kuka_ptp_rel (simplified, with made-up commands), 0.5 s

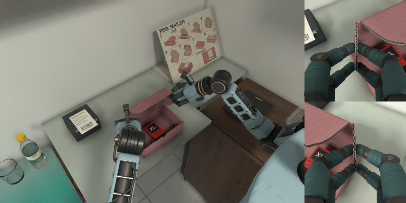R joints 13 17 -9 121 29 -79 83, 550 -154 999, 69 35 -64, 48 -88 4, 0, tips 18 -6 131, 19 6 130, -19 7 130, -19 -5 130. L joints 28 29 -36 118 26 -72 109, 550 77 999, 69 -35 -64, -48 -87 -4, 0, tips 18 7 130, 19 -6 130, -19 -6 131, -19 6 131. Torso joints 729. Base. Camera 106 313 1639, 54 -43 -72, -63 -77 -1

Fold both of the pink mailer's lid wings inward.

R: PTP_REL {A1 -4.19, A2 -9.23, A3 -4.21, A4 2.06, A5 -19.35, A6 2.28, A7 16.60}
R: SET_index({index_x 0.0, index_y 0.6, index_z 1.1})
R: SET_middle({middle_x 0.0, middle_y 1.2, middle_z 1.3})
L: PTP_REL {A1 -3.44, A2 -9.29, A3 -3.01, A4 -0.40, A5 -19.23, A6 -4.79, A7 18.68}
L: GRIP(0.5)
L: SET_index({index_x 0.0, index_y -1.3, index_z 0.5})
L: SET_middle({middle_x 0.0, middle_y -0.4, middle_z 1.1})
L: SET_ring({ring_x 0.0, ring_y -0.4, ring_z -1.6})
